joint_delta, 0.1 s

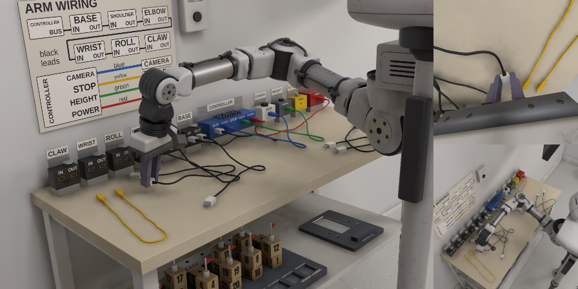R joints 14 106 -88 105 93 -84 76, 665 326 34, 23 6 -97, -27 96 0, 19. Torso joints 437. Base. Camera -255 920 460, 72 -63 -31, -67 -74 -6

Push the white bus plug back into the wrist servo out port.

R469519509426521468518481 B500500500
